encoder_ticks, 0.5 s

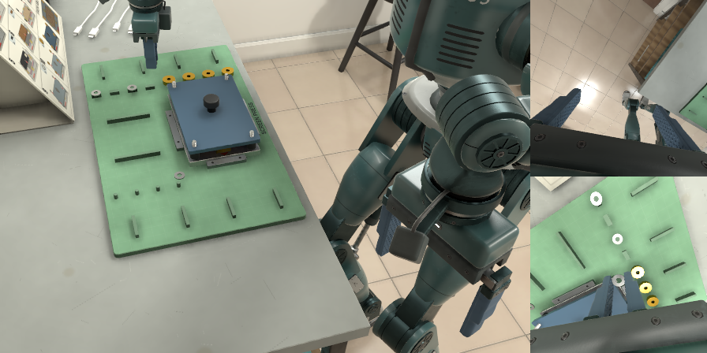R joints 92 84 -101 102 -92 81 -128, 393 -462 99, 0 0 -100, -55 -83 0, 18. L joints 123 53 -108 83 -72 101 -152, 488 343 319, 0 0 -100, 0 -100 0, 110. Torso joints 381. Base. Camera 864 553 842, -44 -57 -70, -81 58 3
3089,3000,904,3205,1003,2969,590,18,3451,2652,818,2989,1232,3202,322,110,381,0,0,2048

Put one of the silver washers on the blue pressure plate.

3088,3172,887,3551,944,2984,768,0,3452,2651,818,2987,1232,3203,322,110,380,0,0,2048
